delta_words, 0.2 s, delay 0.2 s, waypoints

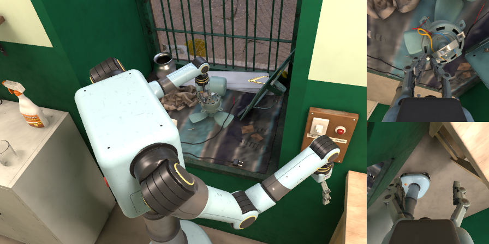R 325 1094 636, 0 100 0, 43 0 -90, 104. L -40 1205 1236, 1 100 0, 100 -1 7, 11. Camera 1342, -9 73 67, 99 12 0

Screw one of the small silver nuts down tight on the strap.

R right 0 L left 5 down 1 away 1 cw 30 close 2
